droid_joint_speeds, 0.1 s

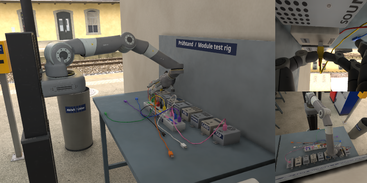R joints -15 80 -22 47 -77 -87 -2, 777 283 94, -3 75 -66, -100 -1 3, 10, tips 0 -19 156, 30 92 177, 0 14 160, -30 92 177. Torso joints 908. Base. Camera 11 -1163 554, 35 89 -28, 93 -38 -3

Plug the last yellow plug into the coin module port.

[0.00, 0.03, 0.00, -0.02, 0.00, 0.02, -0.01, 1.00, 0.000, 0.000, 0.000, 0.000, 0.014, -0.002, 0.000, 0.000, 0.000, 0.000, 0.014, -0.003, 0.000, 0.000, 0.000, 0.00]
